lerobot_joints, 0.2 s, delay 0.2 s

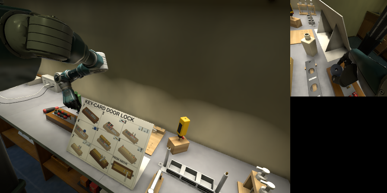R joints 69 -1 -112 70 -89 104 58, 403 2 137, 20 -38 -90, -88 -47 0, 23, tips 15 20 124, 15 71 126, 6 45 63, -10 42 56, -22 42 51. Torso joints 904. Base. Camera -308 -490 637, 90 10 -42, 17 -98 11
{"j1.pos": 69.1, "j2.pos": -1.4, "j3.pos": -112.4, "j4.pos": 70.4, "j5.pos": -89.1, "j6.pos": 104.4, "j7.pos": 58.4, "grip.pos": 24, "thumb_x.pos": 15.0, "thumb_y.pos": 19.7, "thumb_z.pos": 124.4, "index_x.pos": 14.7, "index_y.pos": 71.4, "index_z.pos": 125.5, "middle_x.pos": 6.2, "middle_y.pos": 45.0, "middle_z.pos": 62.9, "ring_x.pos": -10.4, "ring_y.pos": 42.0, "ring_z.pos": 56.1, "little_x.pos": -22.0, "little_y.pos": 42.0, "little_z.pos": 50.7, "t1.pos": 904.0, "forward.pos": 0.0, "left.pos": 0.0, "turn_left.pos": 0.0}

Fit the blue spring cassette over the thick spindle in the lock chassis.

{"j1.pos": 61.9, "j2.pos": -3.2, "j3.pos": -106.1, "j4.pos": 70.0, "j5.pos": -96.1, "j6.pos": 108.6, "j7.pos": 61.9, "grip.pos": 8, "thumb_x.pos": 16.0, "thumb_y.pos": 32.1, "thumb_z.pos": 122.3, "index_x.pos": 16.2, "index_y.pos": 59.5, "index_z.pos": 123.3, "middle_x.pos": 6.3, "middle_y.pos": 45.1, "middle_z.pos": 62.9, "ring_x.pos": -10.7, "ring_y.pos": 42.2, "ring_z.pos": 56.0, "little_x.pos": -21.3, "little_y.pos": 41.2, "little_z.pos": 51.2, "t1.pos": 903.3, "forward.pos": 0.0, "left.pos": 0.1, "turn_left.pos": 0.0}
